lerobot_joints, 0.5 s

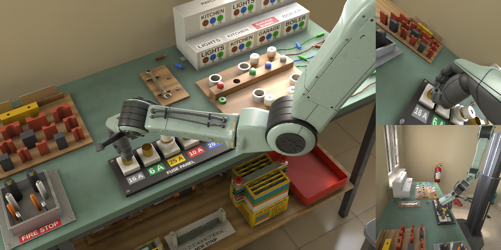R joints -48 14 76 -29 -66 54, 523 369 74, 0 0 -100, 100 -1 0, 18, tips 19 37 149, 30 74 150, 8 73 150, -13 52 67. Torso joints 832. Base. Camera -283 536 975, 64 -29 -71, -47 -88 -6
{"j1.pos": -47.7, "j2.pos": 13.9, "j3.pos": 76.0, "j4.pos": -29.5, "j5.pos": -66.4, "j6.pos": 54.3, "grip.pos": 15, "thumb_x.pos": 19.4, "thumb_y.pos": 37.2, "thumb_z.pos": 148.6, "index_x.pos": 30.4, "index_y.pos": 74.3, "index_z.pos": 150.2, "middle_x.pos": 8.4, "middle_y.pos": 73.5, "middle_z.pos": 149.7, "ring_x.pos": -13.3, "ring_y.pos": 52.2, "ring_z.pos": 67.3, "t1.pos": 832.2, "forward.pos": 0.0, "left.pos": 0.0, "turn_left.pos": 0.0}

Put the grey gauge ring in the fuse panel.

{"j1.pos": -47.6, "j2.pos": 14.0, "j3.pos": 75.7, "j4.pos": -29.4, "j5.pos": -66.3, "j6.pos": 54.4, "grip.pos": 19, "thumb_x.pos": 19.4, "thumb_y.pos": 35.1, "thumb_z.pos": 147.9, "index_x.pos": 30.4, "index_y.pos": 77.3, "index_z.pos": 150.2, "middle_x.pos": 8.3, "middle_y.pos": 76.7, "middle_z.pos": 150.2, "ring_x.pos": -13.3, "ring_y.pos": 52.3, "ring_z.pos": 67.3, "t1.pos": 832.1, "forward.pos": 0.0, "left.pos": 0.0, "turn_left.pos": 0.0}
